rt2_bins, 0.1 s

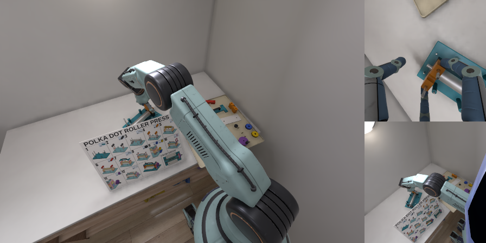R 653 96 88, 14 -26 -95, -43 85 -30, 80, tips 0 -53 146, 39 21 146, -41 21 147. Base. Head -26 54. Camera 37 178 732, 52 -25 -81, -44 -90 0

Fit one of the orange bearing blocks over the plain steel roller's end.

0 128 128 126 128 128 128 138 128 128 128 128 128 128 128 128 128 128 128 128 128 128
